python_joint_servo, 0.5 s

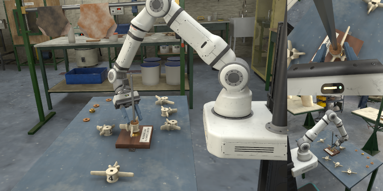R joints 11 42 109 32 69 22, 467 35 92, -42 58 -70, 82 57 -1, 47. Torso joints 525. Base. Camera 245 1035 557, 16 -93 -33, -99 -15 -6
arm.servo_j([0.186, 0.725, 1.903, 0.557, 1.207, 0.385])
arm.gripper.move(0.047)
torso.move(0.525)
base.move(0.000, 0.000, 0.000)

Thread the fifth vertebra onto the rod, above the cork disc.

arm.servo_j([0.357, 0.727, 1.746, 0.403, 1.363, 0.376])
arm.gripper.move(0.032)
